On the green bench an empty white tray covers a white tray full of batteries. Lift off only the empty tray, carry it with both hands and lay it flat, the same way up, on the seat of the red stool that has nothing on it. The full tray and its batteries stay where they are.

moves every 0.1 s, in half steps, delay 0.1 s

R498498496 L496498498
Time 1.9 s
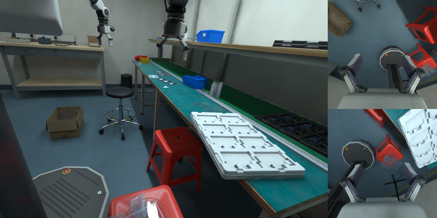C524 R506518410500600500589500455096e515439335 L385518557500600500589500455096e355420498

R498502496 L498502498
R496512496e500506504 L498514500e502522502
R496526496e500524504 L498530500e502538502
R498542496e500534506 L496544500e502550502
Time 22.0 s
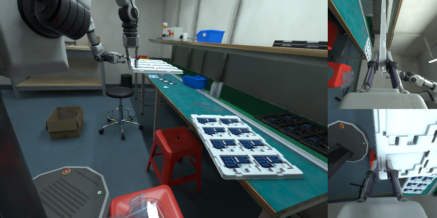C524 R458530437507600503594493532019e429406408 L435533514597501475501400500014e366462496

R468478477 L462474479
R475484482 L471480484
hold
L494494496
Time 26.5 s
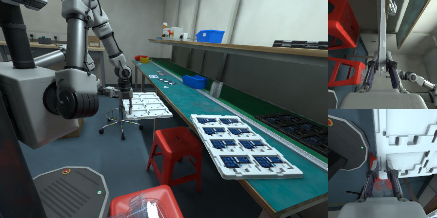C524 R453597434507600503594493533019e419473406 L429600511597500475501400500014e363526497

R498542498e502546504 L500542500e500548502
R500540498e502544502 L500540500e500546502
R500542496e504544502 L498540498e500546502
R498544498e504546504 L498542498e500548502
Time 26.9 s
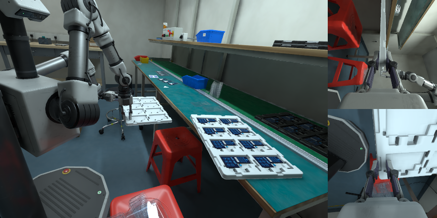C524 R453604434507600503594493533019e419482407 L429608511597500475500400500014e363534497

R498542498e502546502 L498542500e500548502
R498540498e500546502 L500540500e500548502
R498542498e502546504 L500540500e500548502
R500544498e502546504 L500542500e500548502
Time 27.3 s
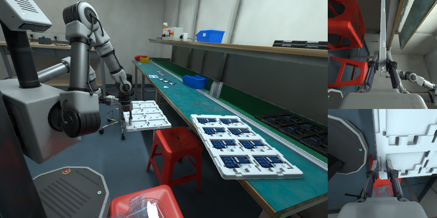C524 R453614434507600503594493533019e419491406 L429617511597500475501400500014e363543497

R500544498e504548504 L498544500e500550502
R498542498e502546502 L498542500e500550502
R498538498e500544500 L498538500e500544502
R498532498e499540494 L500532500e498540500
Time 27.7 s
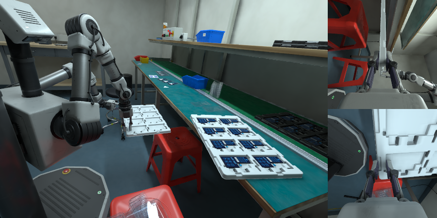C524 R453622434507600503594493533019e419500406 L429625511597500475501400500014e363552497

R500526498e499534492 L500524500e498532498
R500518498e500524496 L498516500e498524500
R500510498e502514502 L498510498
R498504498
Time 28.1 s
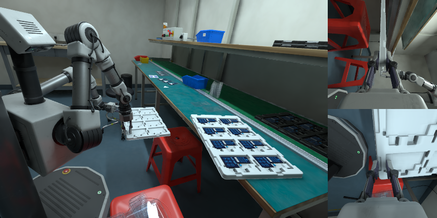C524 R453626434507600503594493533019e418505405 L429629511597500476501400500014e362556496

hold
hold
R502500498 L502500500
R510504499 L510502501
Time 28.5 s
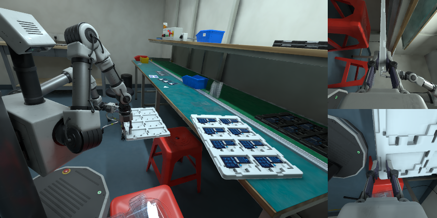C524 R453626434507600503594493533019e419505405 L429629511597500475500400500014e362557496

R520508498 L518506499
R530512498 L528512500
R536514499 L534514501
R542518499500498500500 L540516501
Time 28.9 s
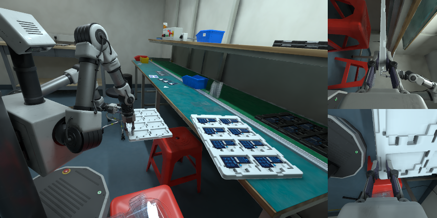C524 R459628434506600503594493533019e432504404 L434632511597500475501400500014e366560495

R546520500 L544518500500496498500
R548520500 L548520500
R554520500500496498500 L550520500500496500500
R568526502 L562526499
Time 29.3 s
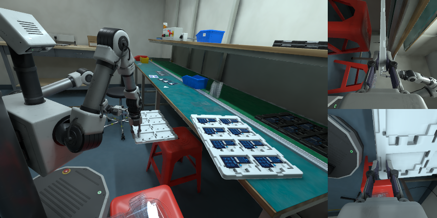C524 R469632434506600503594494534019e454507401 L443636511597500475500400501014e373566493

R582534501 L576532498500496500500
R596540502500496498500 L590540499
R602542502 L594540500502494498500
R606544503500496496500 L598542500
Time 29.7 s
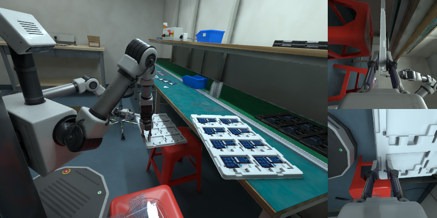C524 R487640435505600503593494536019e483518392 L461644511597500477500400500014e381578489

R604542503 L594542500500494500500
R594540504500496496500 L586540499
R582538503 L572538498500494500500
R564536503 L558538499
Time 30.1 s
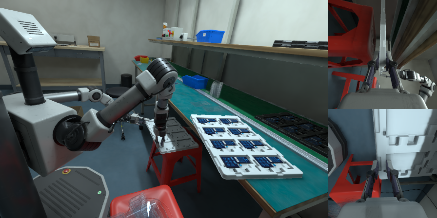C524 R506649435506600502593494537019e499532386 L479652511598501479501400500014e386595485

R548536502 L544538500
R530532502500498498500 L528534498
R518526501 L514528497
R508514501 L504514498
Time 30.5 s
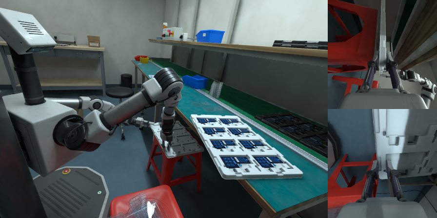C524 R514656436506600502592493538019e503538388 L486659511598501480501400500014e385609482

hold
hold
hold
R498500500 L498502498
R498504500 L498506498
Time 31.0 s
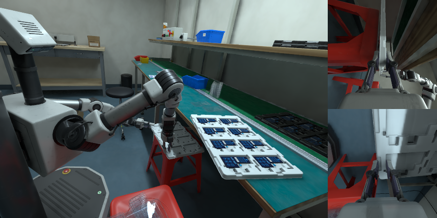C524 R514657436506600502592493538019e503539388 L486660511598501480501400500014e385611482

R498508500 L498508498
R498510500 L498510498
R498508500502498500500 L498508498
R498508500 L498508498
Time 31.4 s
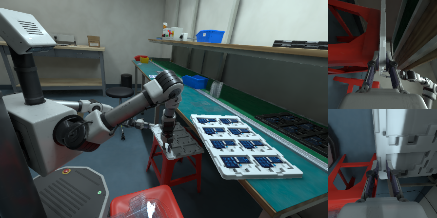C524 R514659436506600503592493538019e504540389 L486662511598500480500400500014e384615482

R498508500 L498506498
R498498500500500500500 L498496498500500500500
hold
hold
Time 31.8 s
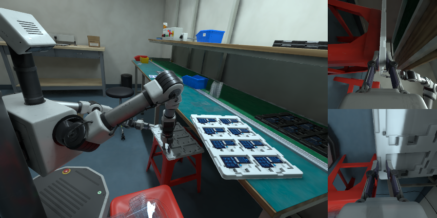C524 R514659436506600503592493538019e504540389 L486663511598500480500400500014e384615481

hold
hold
hold
R498498498500498498521 L498496498500500500533
hold
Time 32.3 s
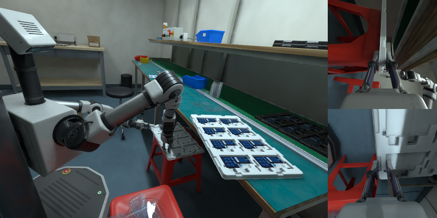C524 R514659436506600503592493538019e504540389 L486663511598500480500400500014e384615481

hold
hold
R498498500
hold
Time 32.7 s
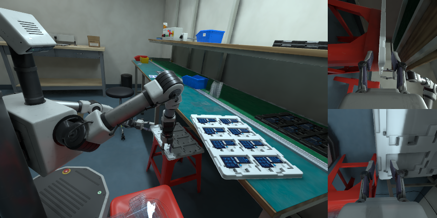C524 R514659436507600503592493538040e504540389 L486663511598501480501400500047e384615481

R498494500500500500504 L492496499500500500514
R496480498 L480496502
R490462495 L461496505
R473442490 L435498511
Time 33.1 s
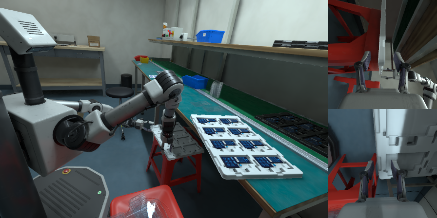C524 R514656436507600503592493538044e503538387 L482663512598501480501400500061e384610483

R453432484 L416492515
R440430479 L412480515
R436436477 L421468513
R444450479 L447456510
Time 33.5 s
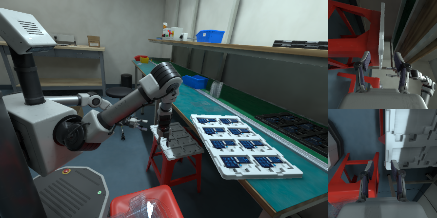C524 R505644433507600503592492538044e497528379 L468660515598500481501400500061e380597490

R457464484 L469456505
R477480492 L488470501
hold
hold
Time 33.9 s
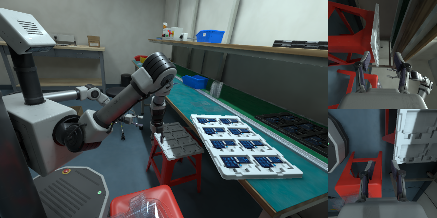C524 R498638430507600503592492538044e494524377 L462654516598501480501400500061e379589491

hold
hold
hold
hold
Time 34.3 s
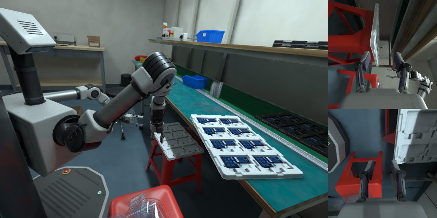C524 R498638430507600503592493538044e494524377 L463654516598501480501400500061e379589491

hold
hold
hold
hold
